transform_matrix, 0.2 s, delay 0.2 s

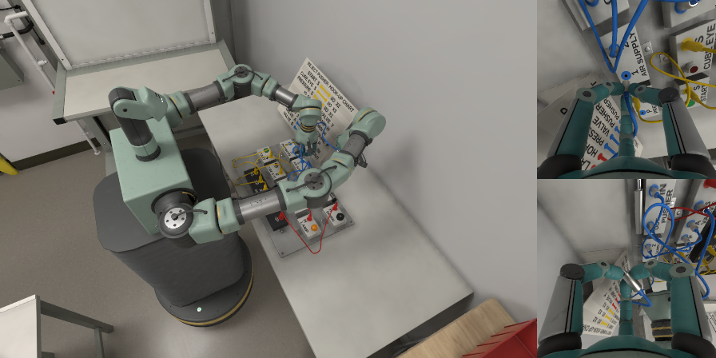R 658 -99 197, 0 30 -95, -81 56 18, 12, tips 0 -13 131, 13 7 131, -12 6 131. L 588 42 92, 0 0 -100, -99 -15 0, 7, tips 0 11 145, 10 -6 144, -9 -6 145. Base. Camera 110 -621 1044, 24 52 -82, 91 -42 0
right matrix: -0.590 -0.808 0.000 0.658 -0.771 0.563 0.297 -0.099 -0.240 0.175 -0.955 0.197; gripper: 0.012; thumb: 0.000 -0.013 0.131; index: 0.013 0.007 0.131; middle: -0.012 0.006 0.131
left matrix: 0.151 -0.989 -0.002 0.588 -0.989 -0.151 0.002 0.042 -0.003 0.002 -1.000 0.092; gripper: 0.007; thumb: 0.000 0.011 0.145; index: 0.010 -0.006 0.144; middle: -0.009 -0.006 0.145
base: 0.000 0.000 0.000

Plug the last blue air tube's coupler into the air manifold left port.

right matrix: -0.589 -0.808 -0.001 0.658 -0.771 0.562 0.298 -0.099 -0.240 0.176 -0.955 0.197; gripper: 0.000; thumb: 0.000 -0.012 0.130; index: 0.002 0.001 0.123; middle: -0.004 0.008 0.127
left matrix: 0.150 -0.989 -0.008 0.588 -0.988 -0.150 0.026 0.041 -0.027 0.004 -1.000 0.080; gripper: 0.021; thumb: -0.001 -0.013 0.129; index: -0.019 0.011 0.120; middle: 0.019 0.012 0.120
